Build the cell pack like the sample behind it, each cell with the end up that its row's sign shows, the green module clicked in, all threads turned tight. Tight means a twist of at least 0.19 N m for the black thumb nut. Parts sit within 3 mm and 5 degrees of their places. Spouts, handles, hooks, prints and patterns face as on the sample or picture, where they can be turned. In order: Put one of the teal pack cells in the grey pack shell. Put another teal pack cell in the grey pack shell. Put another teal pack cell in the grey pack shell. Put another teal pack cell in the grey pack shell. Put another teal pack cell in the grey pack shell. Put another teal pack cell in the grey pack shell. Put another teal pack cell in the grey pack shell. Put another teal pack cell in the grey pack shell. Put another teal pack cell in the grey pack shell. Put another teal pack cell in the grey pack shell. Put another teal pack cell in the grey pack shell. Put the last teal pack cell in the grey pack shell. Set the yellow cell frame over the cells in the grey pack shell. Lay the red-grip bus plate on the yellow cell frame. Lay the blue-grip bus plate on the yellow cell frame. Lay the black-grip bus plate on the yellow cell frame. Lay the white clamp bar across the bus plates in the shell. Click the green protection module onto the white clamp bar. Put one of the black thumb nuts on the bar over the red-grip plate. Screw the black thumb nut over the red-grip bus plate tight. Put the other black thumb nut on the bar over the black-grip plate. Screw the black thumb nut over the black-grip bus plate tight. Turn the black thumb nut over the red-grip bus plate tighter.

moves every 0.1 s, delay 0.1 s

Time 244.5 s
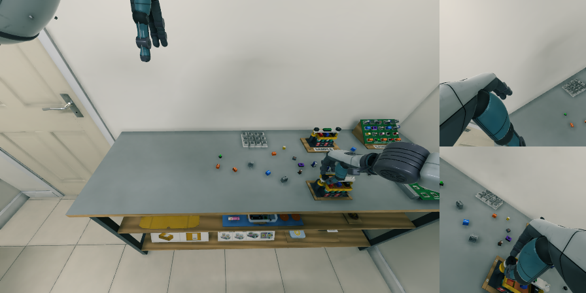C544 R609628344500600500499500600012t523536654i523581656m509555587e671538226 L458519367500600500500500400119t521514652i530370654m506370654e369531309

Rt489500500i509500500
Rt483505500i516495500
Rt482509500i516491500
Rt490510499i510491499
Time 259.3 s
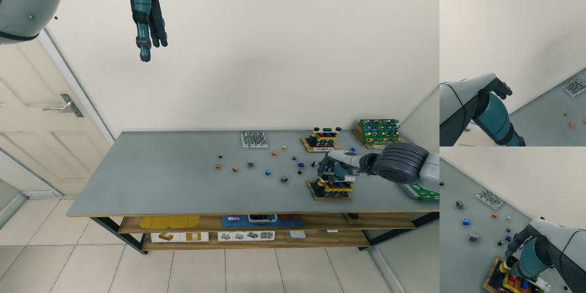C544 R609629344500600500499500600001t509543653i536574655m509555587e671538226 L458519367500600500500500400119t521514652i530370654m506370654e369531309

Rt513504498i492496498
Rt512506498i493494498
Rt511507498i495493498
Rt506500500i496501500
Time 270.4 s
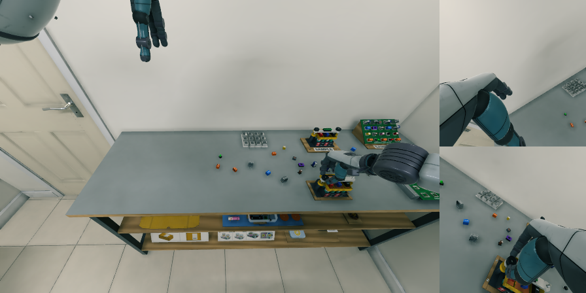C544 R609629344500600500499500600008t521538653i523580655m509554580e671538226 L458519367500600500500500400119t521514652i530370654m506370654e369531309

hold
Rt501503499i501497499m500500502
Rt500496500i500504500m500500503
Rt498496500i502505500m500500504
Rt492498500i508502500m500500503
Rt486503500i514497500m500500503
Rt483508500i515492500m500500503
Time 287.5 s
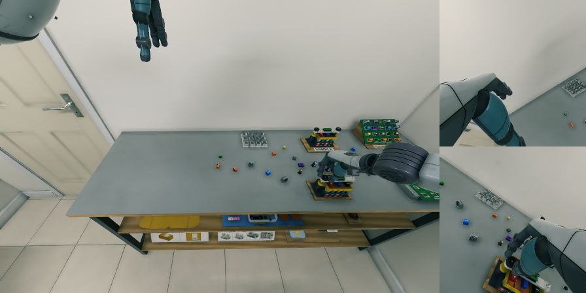C544 R609629344500600500499500600000t506546654i537573655m509555588e671538226 L458519367500600500500500400119t521514652i530370654m506370654e369531309

Rt506504499i497495498
hold
Rt506504500i497495498
Rt506505500i498495498
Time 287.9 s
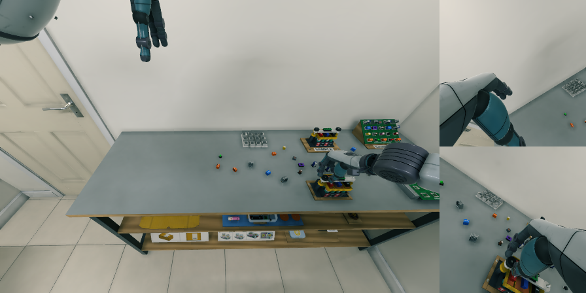C544 R609629344500600500499500600000t507545653i536573656m509555588e671538226 L458519367500600500500500400119t521514652i530370654m506370654e369531309

Rt504506499i498494498
Rt501503499i500498499
Rt497498500i503502500
Rt497496500i504503500
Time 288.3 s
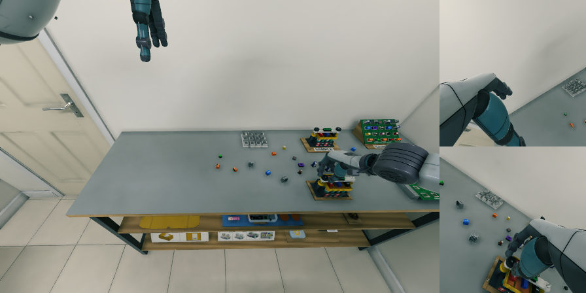C544 R609629344500600500499500600000t507545653i536574655m509555588e671538226 L458519367500600500500500400119t521514652i530370654m506370654e369531309

Rt501494500i500505500
Rt507492500i493507500
Rt513492500i487508500
Rt514494500i487506500
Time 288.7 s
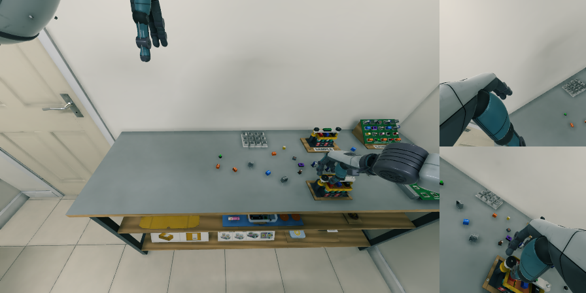C544 R609629344500600500499500600009t509538653i534580655m509555588e671538226 L458519367500600500500500400119t521514652i530370654m506370654e369531309

Rt499501500i500499500m500500501
Rt503498500i496500500m500500504
Rt503498500m499500505
Ri495501500
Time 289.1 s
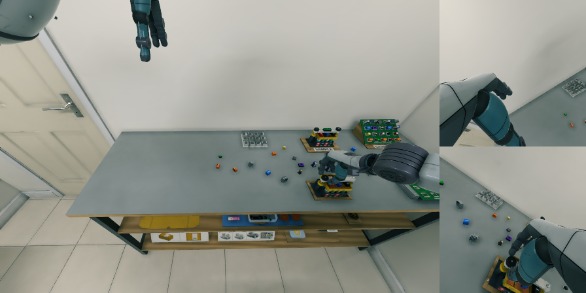C544 R609629344500600500499500600014t516535653i527583655m509555590e671538226 L458519367500600500500500400119t521514652i530370654m506370654e369531309

Ri497500500
R500496500
R501490501i499500499
R508482504500501500500
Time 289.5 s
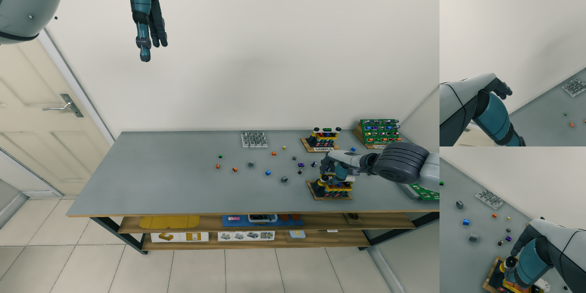C544 R609628344500600500499500600016t521533653i523584655m508555593e671538226 L458519367500600500500500400119t521514652i530370654m506370654e369531309

R516478509t500501500i500499500
R525481514500502500500t501497500i500503500
R532490519500503500500t500497500
R540499523500504500500
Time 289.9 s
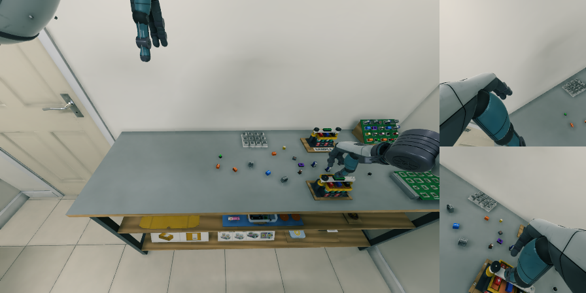C544 R617620348500600500501500600017t521532653i523584655m508555593e671535225 L458519367500600500500500400119t521514652i530370654m506370654e369531309

R546505527500504500500
R550507528500504500500t500499500
R550509528500504500500
R550508528500505500500
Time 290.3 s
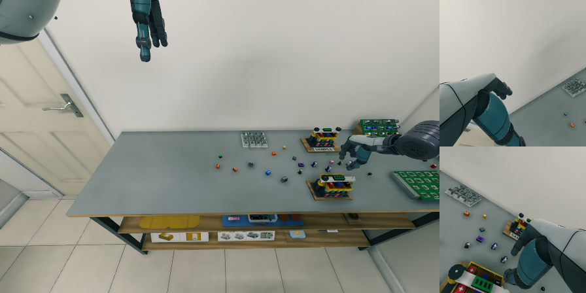C544 R636622359499600499506501600020t521530653i523586655m508555593e671538227 L458519367500600500500500400119t521514652i530370654m506370654e369531309

R550508529501505499500
R550507529501504499500e497515518
R550509528501504499500e496516520
R550508529501504499500e495517522
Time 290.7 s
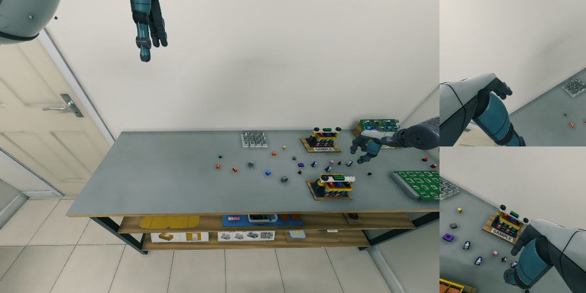C544 R657625370499600499512501599021t521529653i523586655m508555593e670544233 L458519367500600500500500400119t521514652i530370654m506370654e369531309

R550509528500505499500e494519524
R549509528500505499500
R548509528501504498500
R543511525501504498500
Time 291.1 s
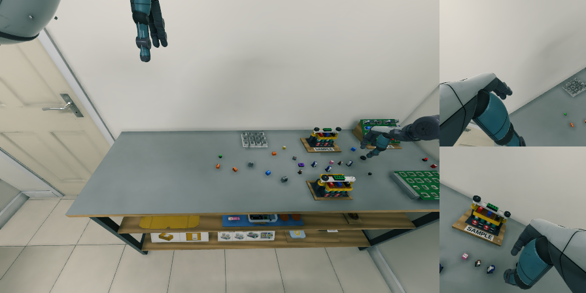C544 R677629382498600499519501598021t521529653i523586655m508555593e667552243 L458519367500600500500500400119t521514652i530370654m506370654e369531309

R536515521
R527522516500503499500
R520527512
R512526507
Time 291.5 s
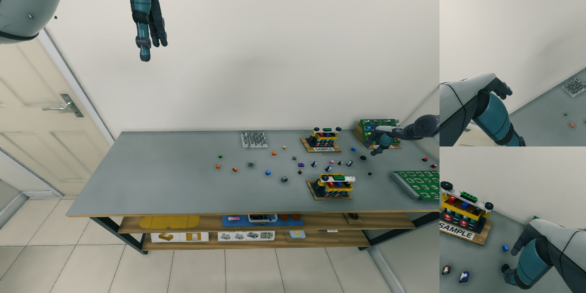C544 R691636390498600499523501597021t521529653i523586655m508555593e663560254 L458519367500600500500500400119t521514652i530370654m506370654e369531309

R506520503
R501511501
hold
hold
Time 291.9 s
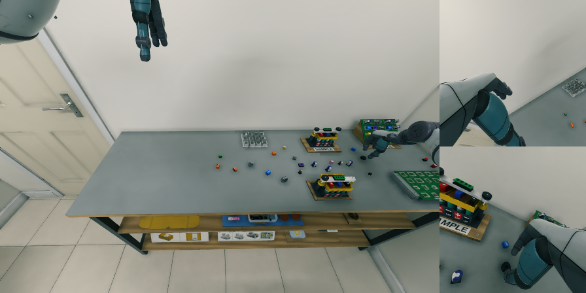C544 R694643391499600500523501597021t521529653i523586655m508555593e660565258 L458519367500600500500500400119t521514652i530370654m506370654e369531309

hold
R502506500
R503511501501501499500
R503515501
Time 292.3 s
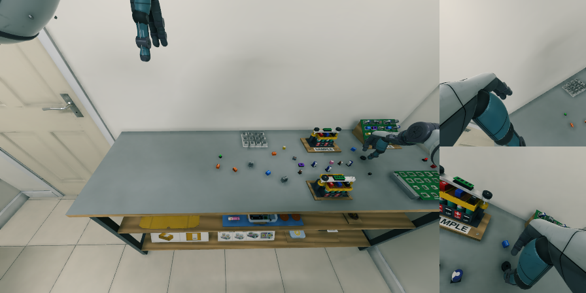C544 R694644391500600500523500597021t521529653i523586655m508555593e660566258 L458519367500600500500500400119t521514652i530370654m506370654e369531309

R502516501
R501515500
R500513500
R500507500
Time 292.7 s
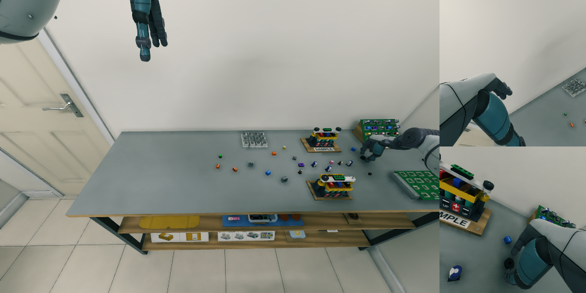C544 R695650391500600500524499597021t521529653i523586655m508555593e659568260 L458519367500600500500500400119t521514652i530370654m506370654e369531309

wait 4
R500501500
R500502500
R500502500
R500500500i499501500
hold
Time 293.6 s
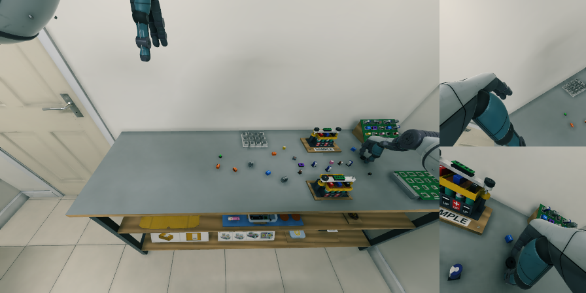C544 R695652391500600500524499597021t521529653i523586655m508555593e659569260 L458519367500600500500500400119t521514652i530370654m506370654e369531309

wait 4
Rt500504500i500498500
Rt500507500i501494500
Rt500510500i501491500
Rt500505500i500495500
Rt500505500i500495500
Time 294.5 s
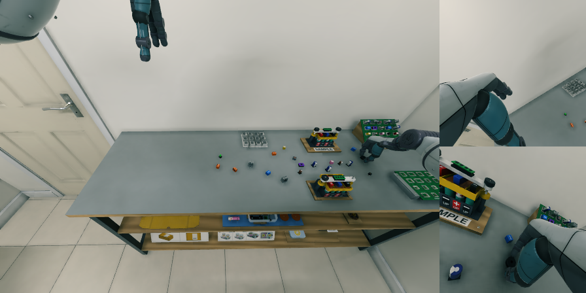C544 R695652391500600500524499597013t521535653i523582655m508555593e659569260 L458519367500600500500500400119t521514652i530370654m506370654e369531309

Rt500502499i500498499
Rt501505498i501494498m500500497
Rt501507498i501493498m501499496
hold
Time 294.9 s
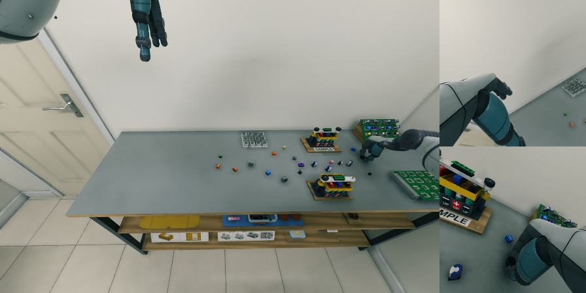C544 R695652391500600501524499597010t521536653i523579655m508555593e659569260 L458519367500600500500500400119t521514652i530370654m506370654e369531309

Rm500500496
Rm500500496
Rm500500496
Rm500500496
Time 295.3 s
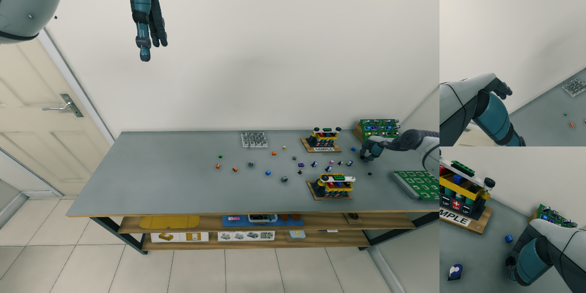C544 R695652391500600501524499597009t521537653i523579655m509555587e659569260 L458519367500600500500500400119t521514652i530370654m506370654e369531309

hold
Rm500500496
R500498500
R500493500m500500496
